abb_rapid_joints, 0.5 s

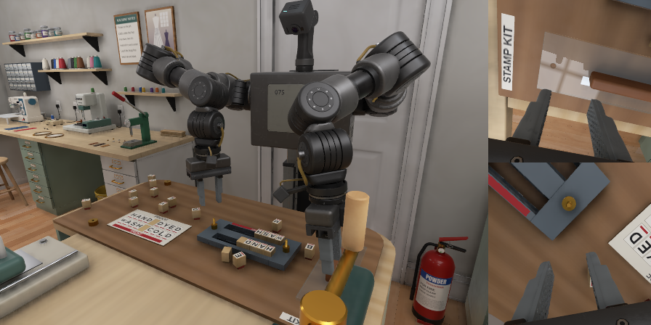R joints 110 17 -113 104 -69 14 -55, 511 -134 87, 1 0 -100, 77 -64 0, 36. L joints 109 7 -133 63 -67 28 -132, 659 214 86, 4 14 -99, -99 13 -2, 40. Torso joints 721. Base. Camera 1159 269 433, -86 -40 -30, -41 91 -2
T_ROB_R: MoveAbsJ [110.3,17.3,-113.4,103.9,-68.6,14.5,-54.6], vmax, fine, tool0;
T_ROB_R: g_MoveTo 36.4;
T_ROB_L: MoveAbsJ [109.2,6.6,-132.6,63.2,-67.3,28.2,-132.1], vmax, fine, tool0;
T_ROB_L: g_MoveTo 40.4;
Set_torso [720.8];
Set_base [0.0,0.0,0.0];

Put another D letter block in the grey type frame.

T_ROB_R: MoveAbsJ [108.3,25.8,-114.7,109.5,-69.5,10.3,-45.8], vmax, fine, tool0;
T_ROB_L: MoveAbsJ [109.2,6.7,-132.5,63.2,-67.3,28.1,-132.1], vmax, fine, tool0;
